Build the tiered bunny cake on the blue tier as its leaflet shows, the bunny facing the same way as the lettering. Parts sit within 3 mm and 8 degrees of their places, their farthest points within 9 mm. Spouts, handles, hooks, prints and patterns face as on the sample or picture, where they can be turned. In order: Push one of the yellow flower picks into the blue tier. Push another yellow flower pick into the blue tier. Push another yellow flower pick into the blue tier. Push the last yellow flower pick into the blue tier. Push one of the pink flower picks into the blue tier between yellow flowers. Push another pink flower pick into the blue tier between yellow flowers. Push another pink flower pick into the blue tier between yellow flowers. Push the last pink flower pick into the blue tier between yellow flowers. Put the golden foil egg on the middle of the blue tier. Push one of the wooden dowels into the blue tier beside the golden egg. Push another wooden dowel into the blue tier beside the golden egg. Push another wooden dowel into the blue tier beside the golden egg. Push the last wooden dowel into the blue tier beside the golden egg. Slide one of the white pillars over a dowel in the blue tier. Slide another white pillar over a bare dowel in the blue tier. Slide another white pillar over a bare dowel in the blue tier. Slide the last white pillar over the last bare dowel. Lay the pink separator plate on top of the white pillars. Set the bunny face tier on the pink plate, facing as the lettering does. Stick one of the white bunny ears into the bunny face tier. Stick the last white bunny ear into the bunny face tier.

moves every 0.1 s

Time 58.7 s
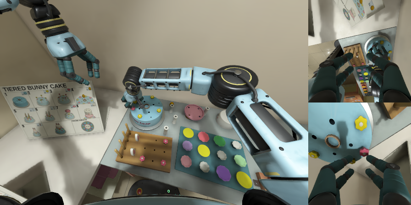C549 R469609347480594529418500442029t519478631i519523631m481522631r481478631e551546303 L440554327516598492545500589028t519523631i519478631m481478631r481523631e394513266

R507512503
R503518500
R501519499
R501515499
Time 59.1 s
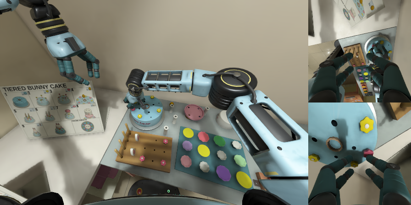C549 R471613348479594529418500442028t519478631i519522631m481522631r481478631e552548303 L440554327516598492545500589028t519523631i519478631m481478631r481523631e394513266

hold
R502500500i500501501
R502493500
R501488499
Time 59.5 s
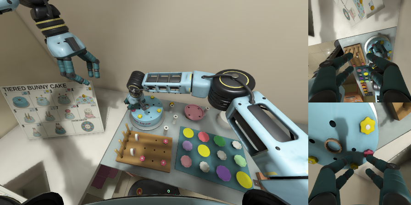C549 R471614348480594529418500442029t519478631i519523631m481522631r481478631e552548303 L440554327516598492545500589028t519523631i519478631m481478631r481523631e394513266

R501485499
hold
R501493499
hold
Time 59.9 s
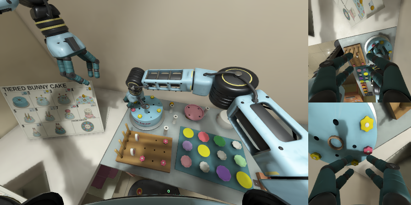C549 R471611348480594529418500442029t519478631i519523631m481522631r481478631e552547303 L440554327516598492545500589028t519523631i519478631m481478631r481523631e394513266

hold
hold
R503496487501497500500t500494500i500505500m500506500r500494500
R505492474501494501500t500489500i500510500m500511500r500489500
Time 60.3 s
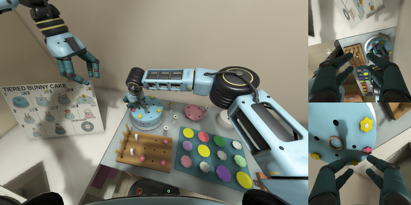C549 R471610346479593529419500441034t519475631i519525631m481525631r481475631e553546303 L440554327516598492545500589028t519523631i519478631m481478631r481523631e394513266

R509488457501491502500e527484499
R511485444502489503500e532482498
R513486434502487503500
R514487429502486503500
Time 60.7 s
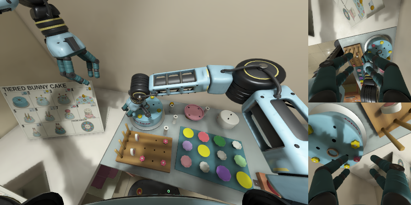C549 R474606330473592529427500432049t519467631i519532631m481533631r481467631e562541303 L440554327516598492545500589028t519523631i519478631m481478631r481523631e394513266

R514491427502486504500
R514494427502486504500
R514499427502485504500e520494495
R514505427502485504500e514496496
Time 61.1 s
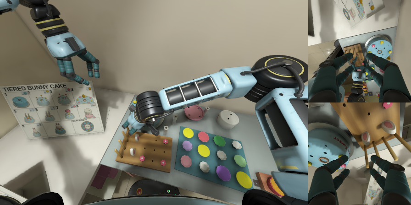C549 R478604307465589527438499421050t519467631i519533631m481533631r481467631e571538301 L440554327516598492545500589028t519523631i519478631m481478631r481523631e394513266

R513515429503486503500
R513525433503487503500
R511538443502489503500e497532505
R509547455501491503500e499553506
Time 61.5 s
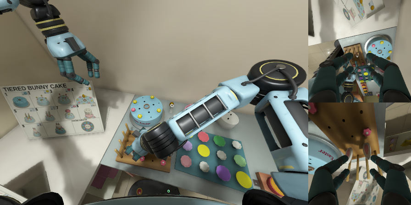C549 R481613287458587525449501414050t519467631i519533631m481533631r481467631e572541302 L440554327516598492545500589028t519523631i519478631m481478631r481523631e394513266

R506547470e502561502
R504540482500497501500e504557498
R502526492e504538497
hold
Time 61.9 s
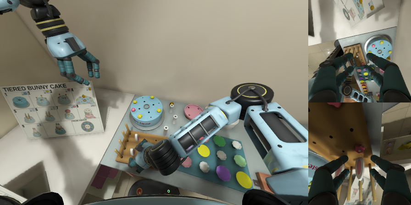C549 R482625281456587524453500412050t519467631i519533631m481533631r481467631e572559302 L440554327516598492545500589028t519523631i519478631m481478631r481523631e394513266

hold
hold
hold
R501507499t500506500i500494500m500494500r500506500e502512497
R501514499501501500500t500512500i500488500m500488500r500512500e505524495
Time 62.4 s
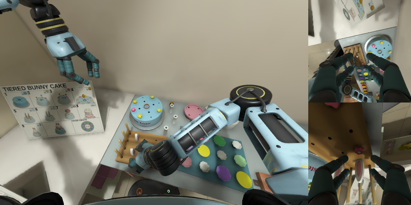C549 R482626281456587524453500412048t519468631i519532631m481532631r481468631e573561301 L440554327516598492545500589028t519523631i519478631m481478631r481523631e394513266

R501517499t500512500i500488500m500488500r500512500
R502514500t500512500i500487500m500488500r500512500
R501508500500501500500t500502500i500495499m500495499r500505499
R501504499t500506498i500490497m500490497r500510497
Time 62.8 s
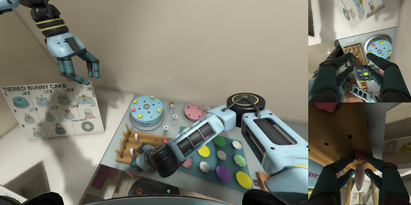C549 R482630282456587525452501412022t519481631i519519631m481519631r481481631e574567300 L440554327516598492545500589028t519523631i519478631m481478631r481523631e394513266

Rt500502499i500497499m500497499r500503499
Rt500506499i500491498m500493498r500507498
Rt500509497i500485495m500489496r500511496
Rt500510497i500483494m500488495r500512495
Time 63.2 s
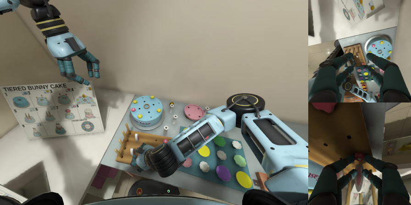C549 R482631281457587524451500413019t519482630i519518631m481513629r481487629e574568300 L440554327516598492545500589028t519523631i519478631m481478631r481523631e394513267

R501501500t500510497i500483494
Rm500495498r500505498
R501500500
R501499500
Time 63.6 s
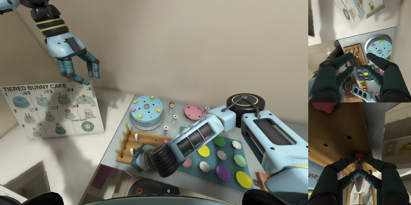C549 R482631282457587524451500413015t519485630i519515630m481506627r481494627e574568300 L440554327516598492545500589028t519523631i519478631m481478631r481523631e394513267

R501496500
R501492500
R501486499t500504498i500492497m500502501r500498501
R501480499t500502499i500496499m500505502r500495502
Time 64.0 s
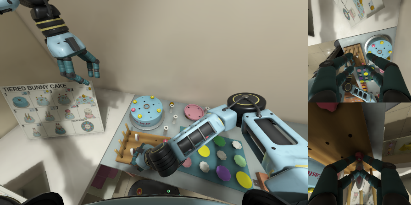C549 R482629282457587524451500413014t519485630i519514630m481507627r481493627e574567300 L440554327516598492545500589028t519523631i519478631m481478631r481523631e394513266

R501471499m500505502r500495502e501483503
R500462503m500503502r500497502e502478503
R499460515500501500500t500504499i500494498e508473503
R499462529500502500500t500505499i500492497m500498499r500502499e511474500
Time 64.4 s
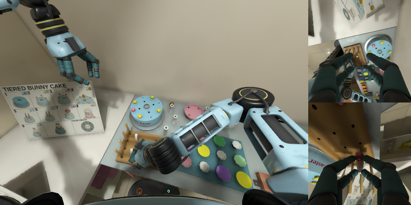C549 R482618283457587525451500413015t519484630i519515631m481511629r481489629e575561301 L440554327516598492545500589028t519523631i519478631m481478631r481523631e394513266

R498469545500503501500t500506498i500491496m500496498r500504498e516475498
R498474557500503501500t500504499i500494498m500499499r500500499e516482496
R497479564500504501500e513486497 Le500501501
R498483567501504500500m500502501r500498501e509491498
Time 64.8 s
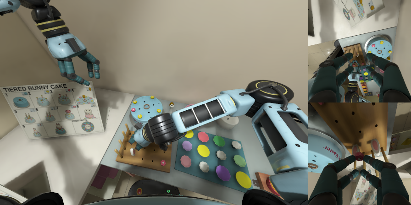C549 R481610299457587525449500414015t519484630i519515630m481509628r481490628e579555300 L440554327516598492545500589028t519523631i519478631m481478631r481523631e394513266

R498487568501504500500e501492500
R498489568501504500500
R498491569501505500500i500493498m500499500r500501500
R498493569501505500500t500505498i500491497m500498499r500503499
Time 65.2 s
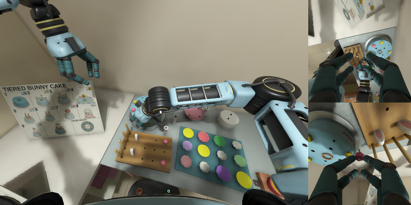C549 R480606321459587527445500417016t519484630i519515631m481510629r481489629e579552300 L440554327516598492545500589028t519523631i519478631m481478631r481523631e394513266

R497495569501505501500t500506498i500489496m500496498r500504498
R497497569501504501500t500507498i500488496m500495498r500505498
R498499569501504501500t500508497i500487495m500495498r500505498
R498501568501504500500t500509497i500486494m500495498r500505498
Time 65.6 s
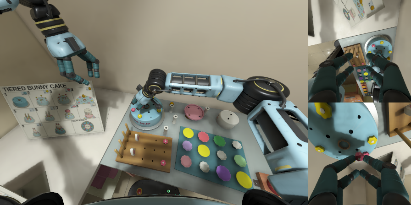C549 R479604344460587529441500419014t519484630i519515630m481507627r481493627e574553302 L440554327516598492545500589028t519523631i519478631m481478631r481523631e394513266

R498504566501505500500i500487495m500496499r500504499
R498507562501505500500t500508498i500488495m500497499r500503499
R498511551
R499513537t500506498i500490496m500499499r500501499
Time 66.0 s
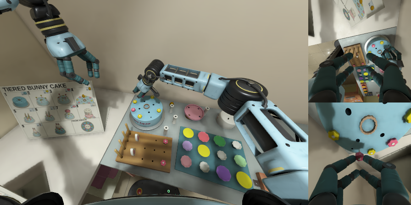C549 R478606364461587530438499422014t519485630i519515630m481507627r481493627e563555303 L440554327516598492545500589028t519523631i519478631m481478631r481523631e394513266

R500511521t500505498i500491497m500501500r500499500
Rt500504499i500493498m500502501r500498501
R501502502501501500500t500503499i500494498m500503501r500498501
R501501499t500502499i500496498m500504501r500496501
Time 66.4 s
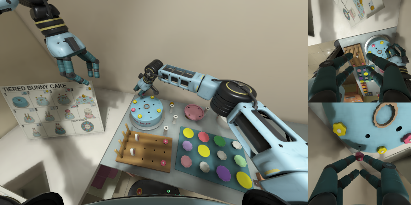C549 R478609370461587531437500422015t519484631i519515631m481508628r481492628e559557303 L440554327516598492545500589028t519523631i519478631m481478631r481523631e394513266

Ri500497499m500505502r500495502
hold
R500500498501502500500i500495498m500501500r500499500
R500501498501506501500t500503499i500493497m500498499r500502499
